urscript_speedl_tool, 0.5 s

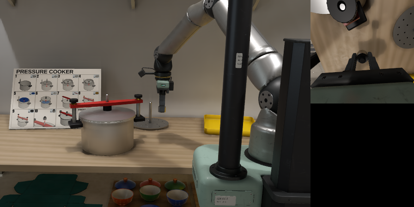R 34 349 1383, 0 100 0, -3 0 100, 31. Base. Camera 498, 0 23 97, 100 -2 0

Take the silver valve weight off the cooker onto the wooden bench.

speedl(in_tool([-0.022, 0.022, 0.207, 0.00, 0.00, -0.25]), a=5)
rq_move(203)
set_base([0.000, 0.000, 0.000])
